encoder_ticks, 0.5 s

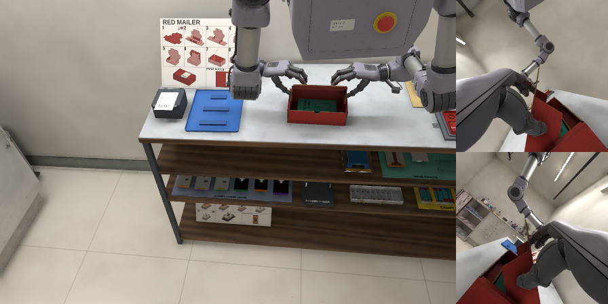R joints -9 10 94 93 -88 -98, 305 -83 136, 4 71 -70, -4 70 71, 70, tips 16 4 125, 24 89 125, 5 88 125, -11 40 66, -27 38 60. L joints 6 6 79 87 -107 -101, 331 82 136, -17 -69 -70, 25 66 -71, 67, tips 16 -6 125, 24 -88 125, 5 -88 125, -11 -40 66, -27 -38 59. Torso joints 673. Base. Camera -842 209 987, 70 10 -71, 5 -99 -9
1945,2166,3122,3107,1042,933,70,16,4,125,24,89,125,5,88,125,-11,40,66,-27,38,60,2113,2121,2948,3038,830,897,67,16,-6,125,24,-88,125,5,-88,125,-11,-40,66,-27,-38,59,673,0,0,2048

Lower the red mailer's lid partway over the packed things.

1936,2152,3150,3050,1027,902,50,15,13,125,24,82,125,5,84,125,-11,40,63,-27,38,57,2100,2113,2980,2995,820,858,43,15,-15,125,24,-81,125,5,-81,125,-11,-40,60,-27,-38,56,673,0,0,2048
